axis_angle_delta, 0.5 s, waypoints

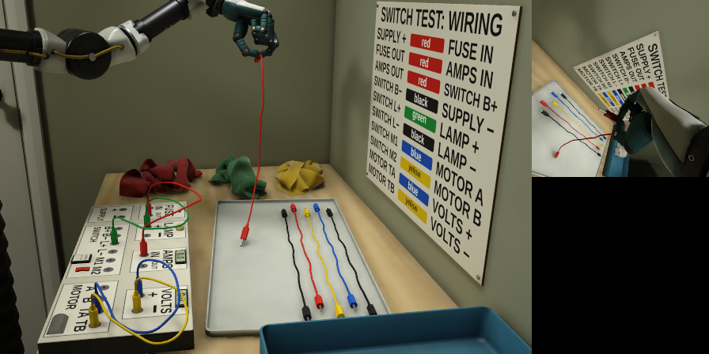R 689 -278 373, -12 -48 -87, 89 -43 12, 0, tips 17 38 107, 20 52 108, 7 45 64, -10 43 56, -22 42 51. Base. Camera 45 -1314 503, 51 80 -31, 84 -53 0

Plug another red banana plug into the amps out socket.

position: -5.9 -6.8 0.3; rotation: -0.67 0.36 0.65 8.6; thumb: 0.2 1.1 -0.6; index: 0.1 -1.0 -0.7; middle: 0.0 0.0 0.0; ring: 0.0 0.0 0.0; little: 0.1 -0.1 0.1
base: 0.0 0.0 0.0
